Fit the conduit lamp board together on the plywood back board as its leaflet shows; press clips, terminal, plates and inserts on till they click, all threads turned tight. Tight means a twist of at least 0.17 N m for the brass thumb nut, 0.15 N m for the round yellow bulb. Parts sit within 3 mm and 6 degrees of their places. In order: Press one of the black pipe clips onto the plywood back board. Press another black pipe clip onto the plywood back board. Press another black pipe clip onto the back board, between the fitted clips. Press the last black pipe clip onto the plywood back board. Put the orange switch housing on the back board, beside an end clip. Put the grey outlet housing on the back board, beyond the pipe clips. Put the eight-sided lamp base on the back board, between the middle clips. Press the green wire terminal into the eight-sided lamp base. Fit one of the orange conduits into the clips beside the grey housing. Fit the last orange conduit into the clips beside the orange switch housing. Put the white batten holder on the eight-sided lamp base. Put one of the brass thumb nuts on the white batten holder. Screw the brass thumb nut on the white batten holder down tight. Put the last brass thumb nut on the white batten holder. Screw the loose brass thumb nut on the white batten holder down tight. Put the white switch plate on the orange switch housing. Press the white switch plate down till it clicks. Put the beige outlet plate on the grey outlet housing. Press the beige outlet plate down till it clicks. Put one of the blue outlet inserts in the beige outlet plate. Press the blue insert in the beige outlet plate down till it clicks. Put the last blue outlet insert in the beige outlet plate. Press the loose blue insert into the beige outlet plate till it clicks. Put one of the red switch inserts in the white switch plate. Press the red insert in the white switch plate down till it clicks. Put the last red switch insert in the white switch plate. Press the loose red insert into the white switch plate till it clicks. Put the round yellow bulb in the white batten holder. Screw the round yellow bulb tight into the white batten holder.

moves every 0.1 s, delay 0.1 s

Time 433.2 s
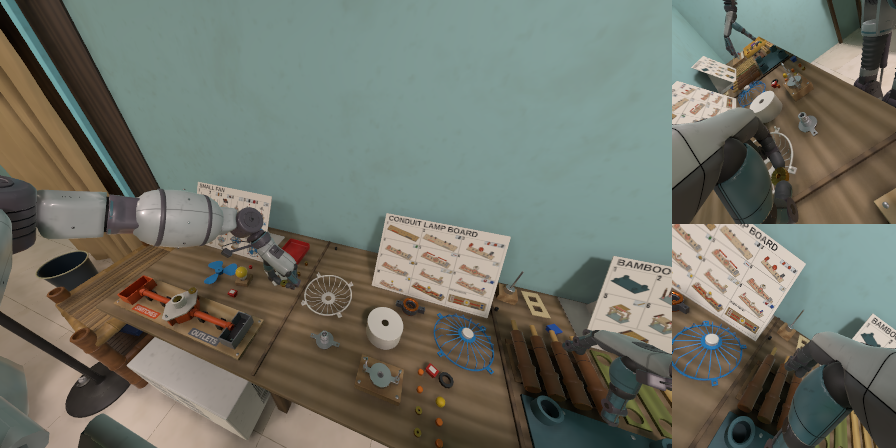C537 R639641301497600493534508594119t521486652i530630654m506630654e663550174 L451658375500600500406500533009t524464633i527424636m509444579e355549318

L448501488500492500500m500501503e470501459
L448499489500492500500m500501504
L448500489499492501500
L449502488499492501500
L449500489500491500500i501503498m500500501
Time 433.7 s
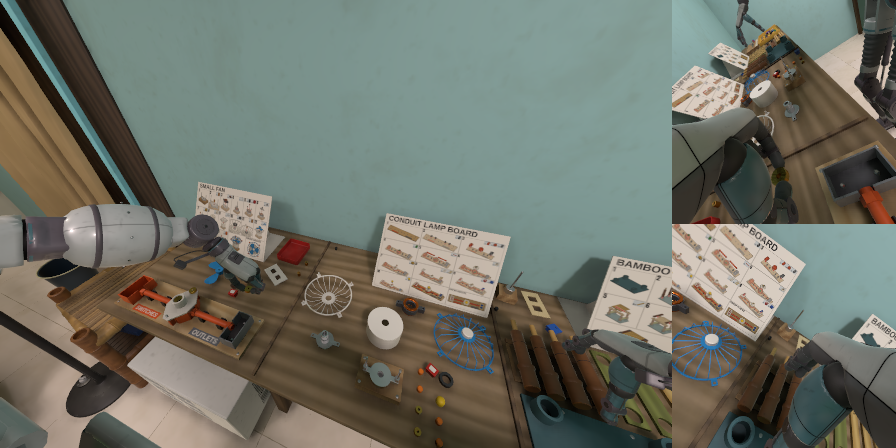C537 R639641301497600493534508594119t521486652i530630654m506630654e663550174 L422658369500600500402500518009t524464633i526423636m509445583e341550295

L448500489500491500500
L448500489500492501500
L448500489500492501500i500503499e486503463
L448500489499492501500e489505464
L449500489499492500500
